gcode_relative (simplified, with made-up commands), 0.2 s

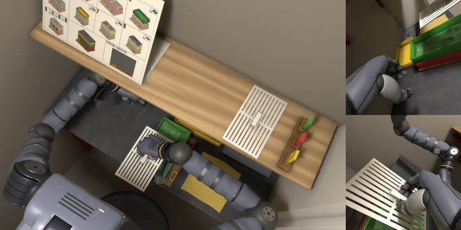R 352 29 957, -7 10 -99, -1 99 10, 9, tips 16 34 124, 22 58 125, 4 58 125, -13 52 121, -27 53 110. L 536 194 883, 6 -16 -98, -34 92 -17, 34, tips 15 -22 125, 21 -71 125, 4 -71 125, -12 -72 121, -27 -73 110. Base. Camera 160 -166 2115, 31 16 -94, 51 -86 3

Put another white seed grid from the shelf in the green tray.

T1 G91 G1 X17.3 Y-4.7 Z-31.3 A-1.4 B-1.3 C0.0 S0.0
T2 G91 G1 X0.0 Y0.0 Z0.0 A0.0 B0.0 C0.0 S34.0
